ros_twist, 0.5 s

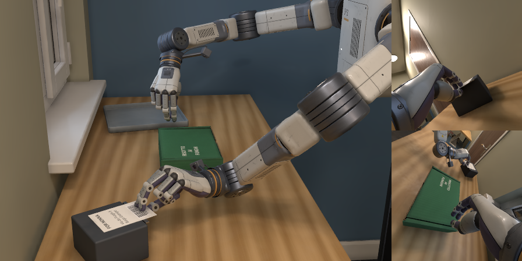R 597 -99 120, 0 1 -100, 23 97 1, 6, tips 15 36 124, 24 58 125, 6 57 125, -10 40 66, -22 39 59. L 664 356 79, 75 44 -50, -43 -26 -87, 2, tips 15 -38 125, 24 -55 126, 6 -55 126, -10 -41 66, -21 -39 59. Base. Camera 620 1270 579, -6 -94 -35, -100 7 0

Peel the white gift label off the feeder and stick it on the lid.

right_twist: {linear: {x: 0.000, y: 0.000, z: 0.000}, angular: {x: 0.00, y: 0.00, z: 0.00}}
right_gripper: {position: 0.006}
right_thumb: {thumb_x: 0.000, thumb_y: 0.000, thumb_z: 0.000}
right_index: {index_x: 0.000, index_y: 0.000, index_z: 0.000}
right_middle: {middle_x: 0.000, middle_y: 0.000, middle_z: 0.000}
right_ring: {ring_x: 0.000, ring_y: 0.000, ring_z: 0.000}
right_little: {little_x: 0.000, little_y: 0.000, little_z: 0.000}
left_twist: {linear: {x: 0.000, y: 0.000, z: 0.000}, angular: {x: 0.00, y: 0.00, z: 0.00}}
left_gripper: {position: 0.000}
left_thumb: {thumb_x: 0.001, thumb_y: -0.023, thumb_z: -0.011}
left_index: {index_x: -0.004, index_y: 0.015, index_z: -0.004}
left_middle: {middle_x: -0.002, middle_y: 0.009, middle_z: -0.007}
left_ring: {ring_x: 0.000, ring_y: 0.000, ring_z: -0.006}
left_little: {little_x: 0.001, little_y: 0.000, little_z: -0.004}
cmd_vel: {linear: {x: 0.000, y: 0.000}, angular: {z: 0.000}}
